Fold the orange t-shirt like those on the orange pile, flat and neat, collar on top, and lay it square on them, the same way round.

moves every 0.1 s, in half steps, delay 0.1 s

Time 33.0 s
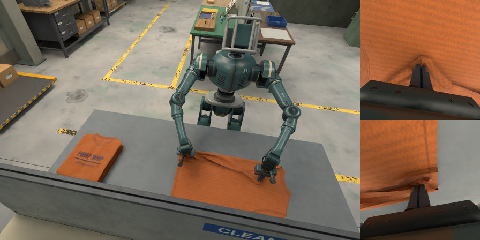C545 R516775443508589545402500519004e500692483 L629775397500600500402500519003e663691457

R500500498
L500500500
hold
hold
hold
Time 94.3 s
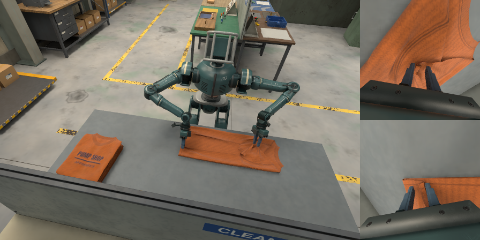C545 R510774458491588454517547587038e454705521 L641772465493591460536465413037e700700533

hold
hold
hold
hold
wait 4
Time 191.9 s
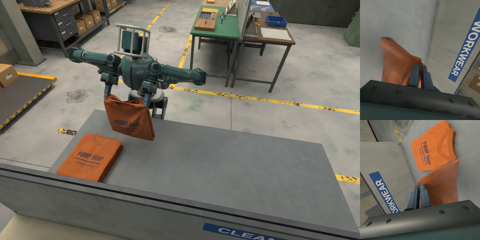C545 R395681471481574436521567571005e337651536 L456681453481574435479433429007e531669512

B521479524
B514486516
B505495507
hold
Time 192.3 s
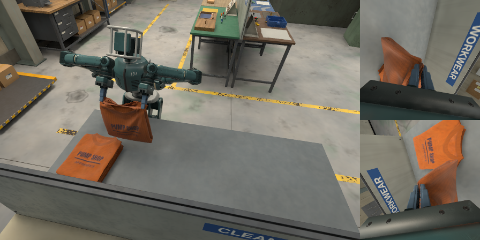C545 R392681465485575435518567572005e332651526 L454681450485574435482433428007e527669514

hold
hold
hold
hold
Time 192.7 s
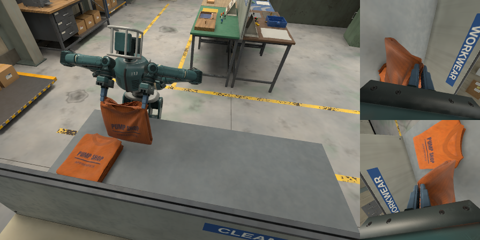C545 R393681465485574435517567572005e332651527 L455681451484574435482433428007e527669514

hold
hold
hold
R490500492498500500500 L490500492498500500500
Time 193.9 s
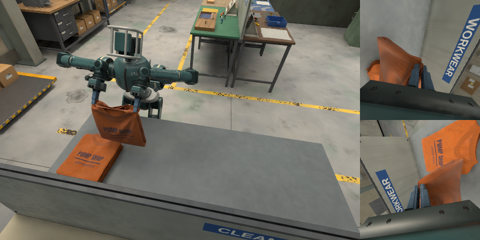C545 R381681457483568429515573566005e324654529 L443681442483568429484427434007e519665507

R466502477494502501500 L466502477494500501500
R466502477494500501500 L465504475494500501500
R465500475492500502500 L465502475494500501500
R461500474490500500500 L461502474492500502500e472488484
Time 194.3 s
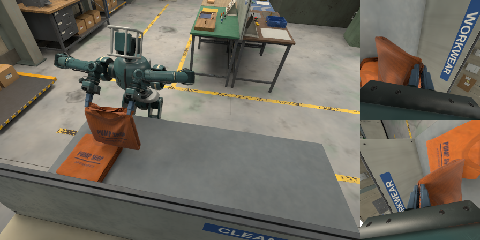C545 R373681452482565426514576563005e319657530 L435682437483565426485424437007e513663503

R459500473490500500500 L459502475490500502500
R454502472490500502500 L455500474488500503500
R450502473490500502500 L452502472490500502500
R448502471490500502500 L448504471490500502500
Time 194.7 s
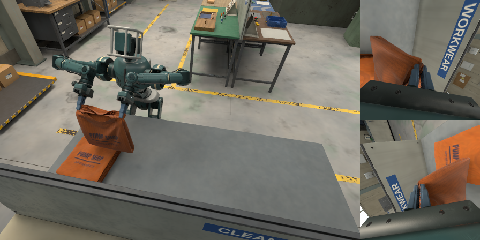C545 R363682445482559421513581557005e313660532 L425682431482559421486419443007e505661498

R447504469488500503500 L446504470488502503500
R447504469488500503500 L447504469488502503500
R449504469490500502500 L449502469490500502500
R451504466490500502500 L451504468490500502500
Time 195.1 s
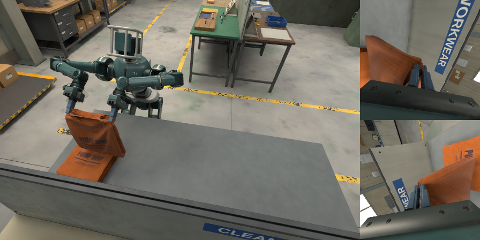C545 R351683438481553417512585551005e308665534 L413683424480553417488415449007e494661493

R453504466490500502500 L453504466490500502500
R459504467490502502500 L459504467490500502500e460500487
R465504465490500502500 L465504465488500503500
R469502464490500502500 L469504464490500502500
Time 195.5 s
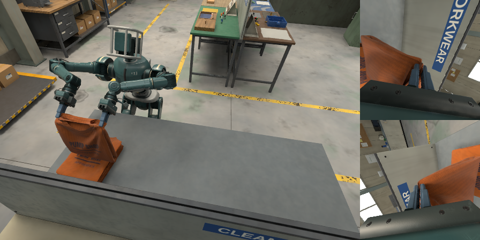C545 R342684431479546414510589545005e305669534 L404684416480546414489411455007e485662489

R471504464490500502500e501508496 L471504464492500502500
R475504463492500502500 L473502463492500502500
R475502463492500502500 L473502463493502504500
R475504463492500502500 L475504463492502502500
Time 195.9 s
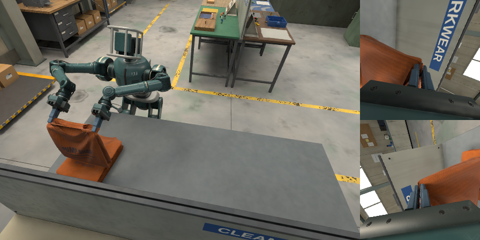C545 R336685422479541411509591540005e306671532 L397685408479541411491409460007e477665487

R474506461492500502500 L475504463492500502500
R475504463492500500500 L475504463492500502500
R477504464492500500500 L477504464492500502500
R480502466492500502500 L480504466492500502500
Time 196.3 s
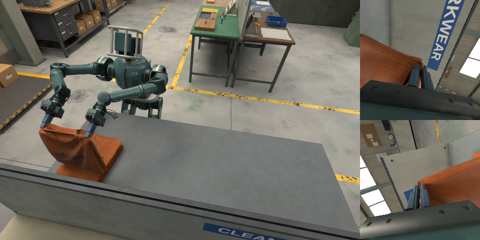C545 R330686414478536409509593535005e307674529 L392686399478536409491407465007e469668485

R482504467492500502500 L480504468492500502500
R483504471492500502500 L484504469492500502500
R485504473494500501500 L485502473492500502500
R488502474494500501500 L488502474494500501500
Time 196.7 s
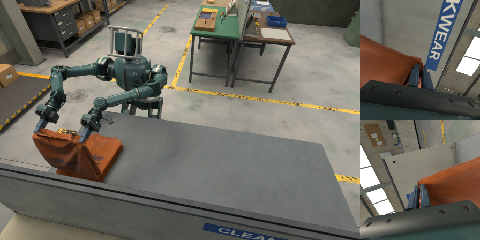C545 R326687407478532408507595531005e309677526 L388687392478531408493405470007e463672483

R490502476 L488504476496500501500
R491504478496500501500 L489504478496500501500
R491504478496500501500 L491504478496500501500
R491502478496500501500 L491502478496500501500
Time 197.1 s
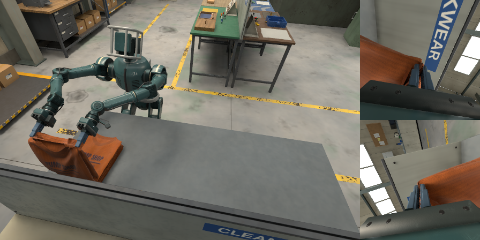C545 R324688402478529407507596528005e312679523 L385688387478529407493404472007e457675483

R491502480496500501500 L491502480496500501500
R493502481496500501500 L493502481496500501500
R493502481496500501500 L493502481496500501500
R496502482496500501500 L494504483496500501500
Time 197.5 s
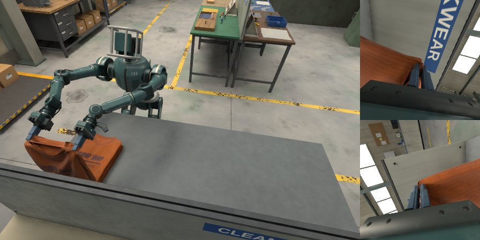C545 R322688397478527406506596526005e315681520 L384689382478527406494404474007e452678483

R496504484496500501500 L496504484
R499502486496500501500 L499502486496500501500
R499502488496500501500 L499500488
R500500492 L500500492498500500500
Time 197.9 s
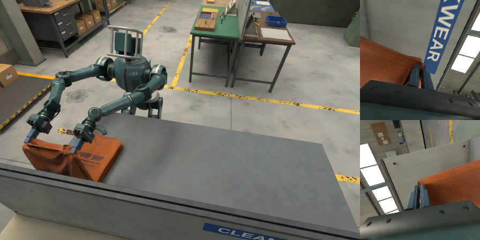C545 R321689394478524406505597524005e318682518 L383690379478525406494403476007e449680483

hold
hold
hold
hold
hold
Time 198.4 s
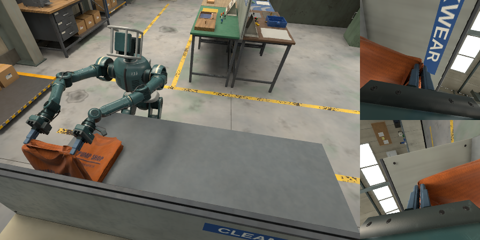C545 R321689393478524406505597523005e318683518 L383690379478524406494403476007e448681483

R500498500 L501500498
hold
R500498500
hold
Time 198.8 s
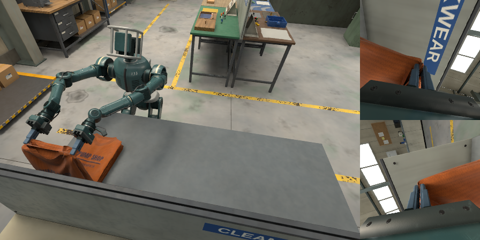C545 R321689393478524406505597524005e318683518 L383690378478524406494403476007e448681483

hold
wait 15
R499506502500500500500 L500506502
R499512502502500500500 L499514502502500500500
R499516502 L499516502
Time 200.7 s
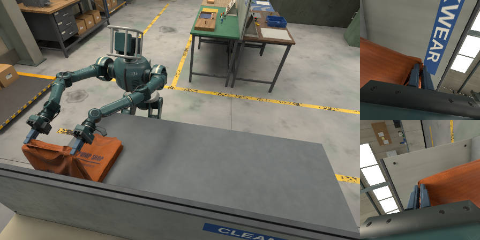C545 R321690394478525406506597524005e318683518 L383691378478525406494403476007e449681483

R499516504502502500500 L499514504
R499516506502502500500 L501514504502500500500
R499514506502500500500 L499514506
R499514506502500500500 L499514506502502500500
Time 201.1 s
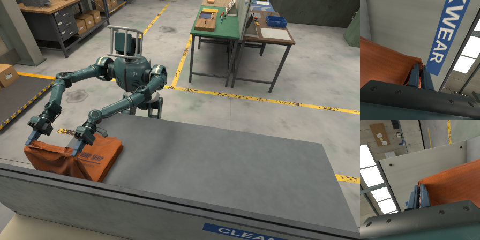C545 R321694394477526406506596526005e316684519 L383694379478526406494404474007e450682483

R500512508502502500500 L499512506502502500500
R500510508502502500500 L501512506504500499500
R500510508504500499500 L502512508504500499500
R500512510506500499500e495492505 L502510510504500499500
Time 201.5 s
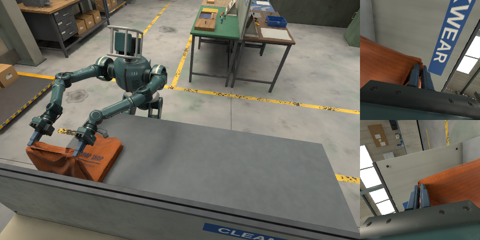C545 R321697396477529407507596528005e315684519 L383697381477529407493404472007e451682482

R503510512506500499500 L502510510506500499500
R503510514506500499500 L503510512508500498500
R503510514508500498500 L504510516508500498500
R506510515508500498500 L506508517508500498500
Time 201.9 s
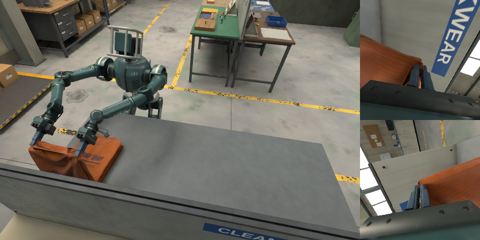C545 R322699399477534409508594533005e313683521 L384700383477534409492406467007e454681482

R506510517508500498500 L509508519508500498500e516486500
R505510519508500498500 L507510519506500499500e516486500
R503510520508500498500 L507514519508500498500
R505514519508500498500 L507514519510500498500
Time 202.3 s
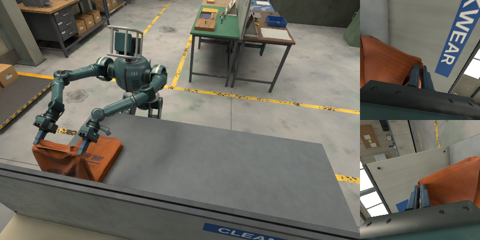C545 R323701403478539411509592538005e311682523 L385702387478539411491408462007e457679482

R507518519509500496500 L505516519510500498500
R505520521512500497500 L507518521510500498500
R506520523512500497500 L508520523510500498500
R506522525510502498500 L508522523512500497500
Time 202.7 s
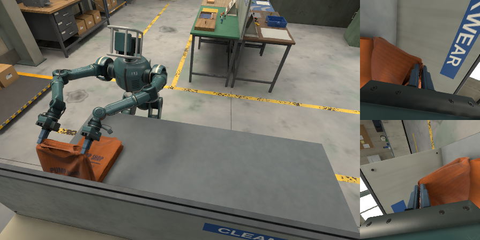C545 R324705407479547414511589545005e309682525 L387706392479546414489411455007e460678482

R506522525510500498500 L508524523512500497500
R506524523512500497500 L508524525510500498500
R508524525512500497500 L506524527510500498500
R508526525512500497500 L508524525511500495500
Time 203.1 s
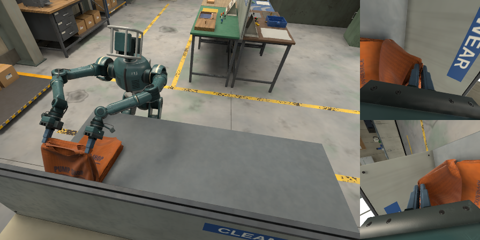C545 R326711413479554418513584552005e307682526 L388711397479553418488415448007e464678481

R506526525512500497500 L508524525512500497500
R506524525510500498500 L506524525510500498500
R506524525508500498500 L506524525510500498500
R506526527508500498500 L508526525510500498500
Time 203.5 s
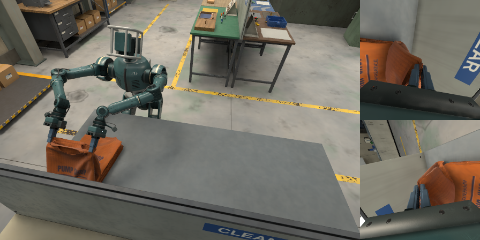C545 R327716418481560422514580558005e305682528 L390717403481560422486420442007e466678481

R506526525510500498500 L508526525508500498500
R508526525510500498500 L508526527508500498500
R508526527508500498500 L508526527510500498500
R506526527508502498500 L506526525510500498500
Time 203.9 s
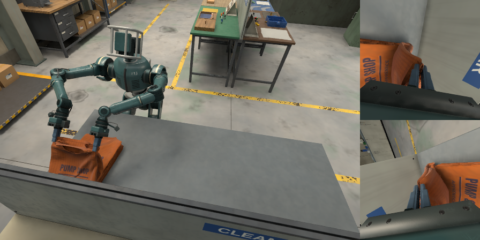C545 R329722424482565426515576563005e303683530 L392722409482565426485424437007e469679481

R506526525510500498500 L506526525508500498500
R506526525509500496500 L508526527508500498500
R506526527508500498500 L508526527507500496500
R507526529506500499500e492496510 L506528527506500499500
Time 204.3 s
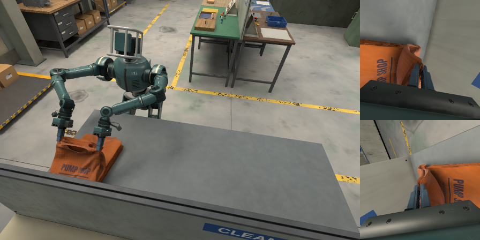C545 R330728430483570430517572568005e301685532 L393728414483569430484428433007e471680481

R507526529506500499500e490502511 L507528529504500499500
R508526527e490504511 L509528529504500499500
R506528527504500499500e490506511 L508528527504500499500
R506528527 L506528527504500499500
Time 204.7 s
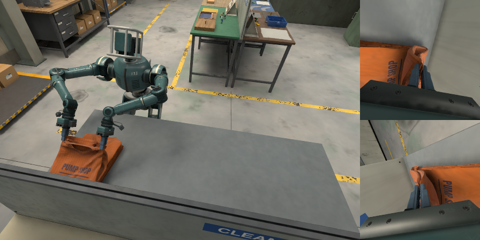C545 R332734436483572433517570570005e299685534 L395735421483572432483430430007e474682480

R507528529504500499500 L506526527504500499500
R507528529 L507528529e506500501
R507530529504500499500 L509528529504500499500
R507530529 L507528529
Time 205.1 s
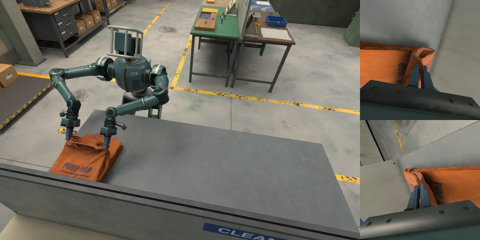C545 R334740443483573434517568571004e297688536 L396741427483573434483432429007e476682480

R506526527504500499500 L506528527
R504516518 L504518518502500500500
R501506506
hold
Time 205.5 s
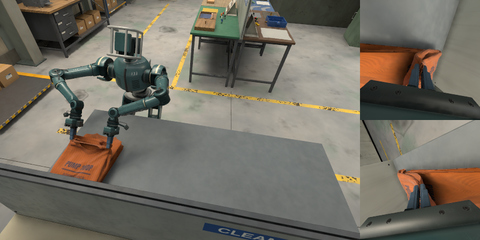C545 R335745447484574435518567572004e295689537 L397745432483574435482433428007e477684480

hold
hold
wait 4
R502500508 L502500508
R504502516500500498500 L504500516
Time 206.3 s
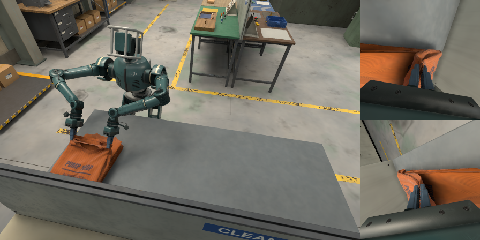C545 R335745448484575435518567572004e295689538 L397746432483574435482433428007e477684480

R504502518 L506500517
R504504518 L504502518
R504504516 L504504518501500498500
R504504516 L504504518
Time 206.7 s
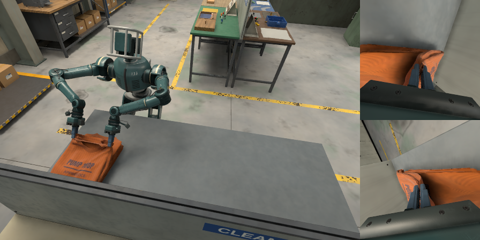C545 R336746451484574435518567572004e294690540 L398746436484574435482433428007e478683481

R504504516 L504504516
R504504516 L506504515
R504504516 L506504515
R504504516 L504504516
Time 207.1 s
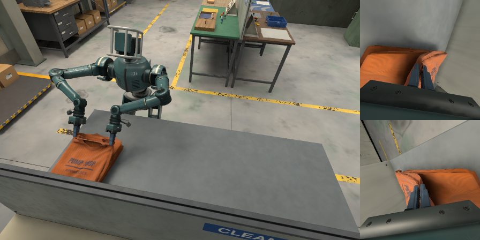C545 R337746455484574435518567572004e293690541 L399747439484574435482433428007e479683481

R504506516 L504506516
R504506516 L504506516
R504506516e497496505 L504506516
R503508514 L503508514
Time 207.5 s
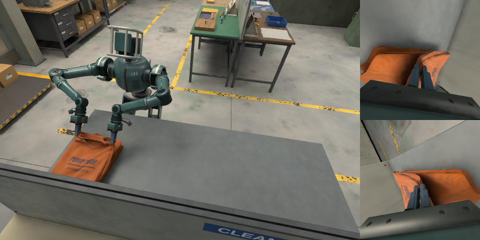C545 R337748458484574435518567572004e292690542 L400748443484574435482433428007e480684481

R503508514 L503508514
R503508514500500500500 L505508513
R502504508
hold
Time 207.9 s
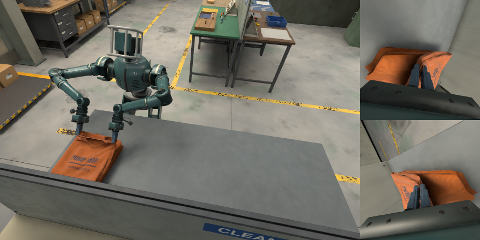C545 R338749460484574435518567572004e291691543 L401750445484574435482433428007e480684481

hold
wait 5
R501502506 L501502506
R502502510 L502504510
R503504512 L503504512
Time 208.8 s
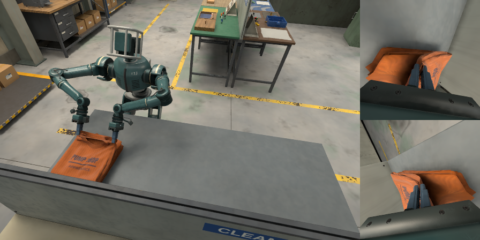C545 R338750461484574435518567572005e291691543 L401750446484574435482433428007e480684480

R503504512 L503504512
R501504512 L503504512
R501504512 L502504510
R502504510 L502504510500498500500
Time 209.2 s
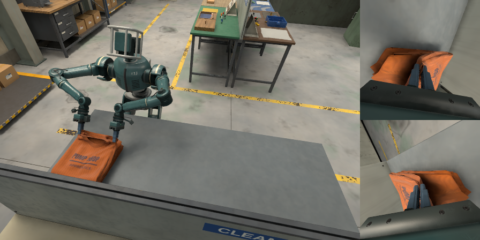C545 R339750464484574435518567572004e291692544 L401751448484574435482433428007e481685480

R502504510 L503504512
R503502512 L503504512
R503502512 L502504510
hold
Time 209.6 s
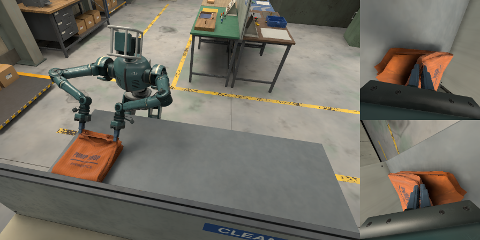C545 R339751466484574435518567572005e290692545 L402752450484574435482433428007e480685480

R500502502502500501500 L500500502
R500500500
hold
hold
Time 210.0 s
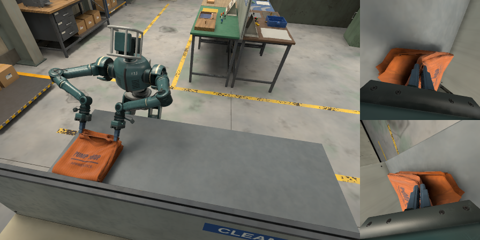C545 R339751466484574435518567572004e290692545 L402752451484574435482433428007e480685480

hold
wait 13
R500506500496500501500 L500506500498500500500
R500510500494500499500 L502510500494502501500
R500512500494500499500 L502512500492502502500
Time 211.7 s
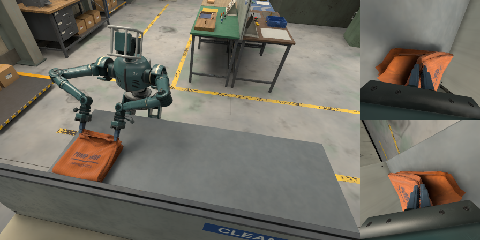C545 R339752466484573433518569571004e290693545 L402753451484573433482431429007e481686480

R501512498492500502500 L500512500492500502500
R500512498492500502500 L500512498494500501500
R500510500492500502500 L500512498495500503500
R500510500494500501500 L500512500495500503500
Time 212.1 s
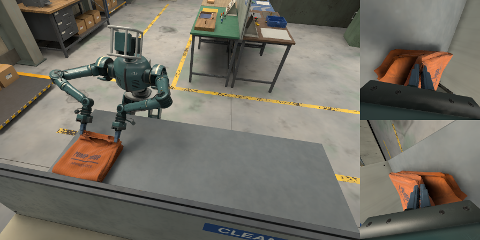C545 R340755466483568429516573566004e290696545 L402755450482569430484427433007e480689480

R500512498496500501500 L502512500494500501500
R500512498496500501500 L500510498e496502499
R500510500496500501500e501502496 L500510498496500501500e494502499
R500510500496500501500 L500510500496500501500
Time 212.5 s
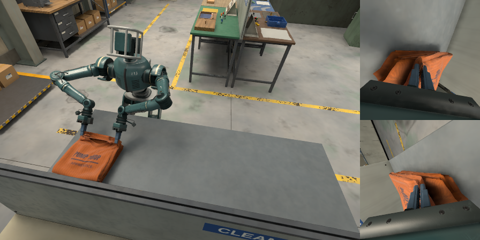C545 R339757466482566427516575564005e290698545 L402758450481566427484425436007e479690480

R500508498496500501500 L500510500496500501500
R500506500
R500502500498500500500 L500502500
hold
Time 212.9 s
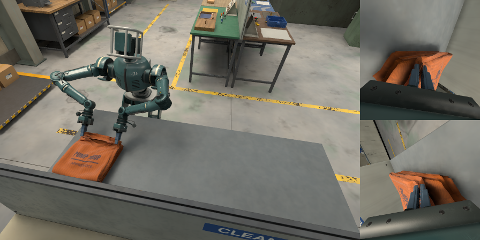C545 R340758466482564425516577562005e290699544 L402759450481564426485423437007e479691479

hold
hold
hold
hold
L500502498
hold
L500502500
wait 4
R500500500500500500529 L500500500500500500527
hold
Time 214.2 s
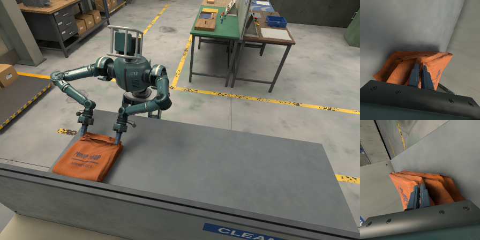C545 R339759466482564425515577562005e290699544 L402759450481564426485424437007e479692479

hold
hold
hold
hold
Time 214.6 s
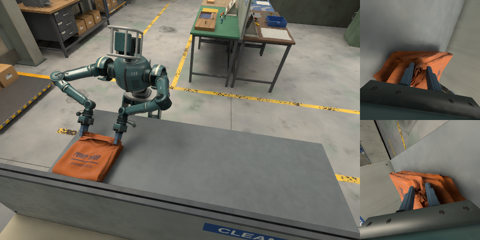C545 R339758466482564425515577562034e290699544 L402759450481564426485423438034e479692479

L500502500
hold
hold
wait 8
R502502508504500499500 L502500508504500499500
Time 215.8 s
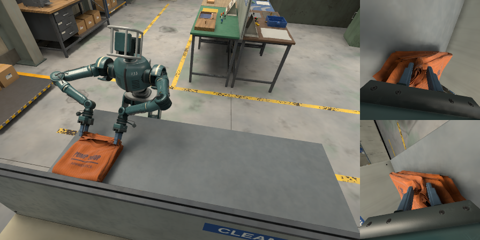C545 R340759466482564425515577562034e290699544 L402759450481564426485423437034e479692479

R504502516508500498500 L504500516507500496500
R504500518510502498500 L506500517507500496500
R504500518510502498500 L506500517508500498500
R504500518510500498500 L506500517510500498500
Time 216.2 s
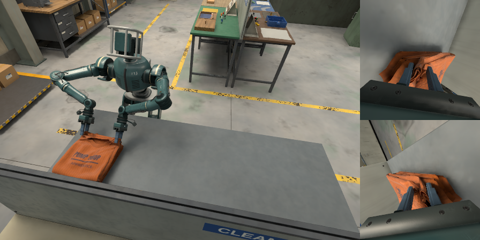C545 R340759469482569430517572567034e290698545 L403759454482569430483428433034e479691480

R504500518510500498500 L504500518510500498500
R504500518508500498500 L504498518508500498500
R504500518508500498500 L504498518508500498500
R502500518510500498500 L504500518508500498500
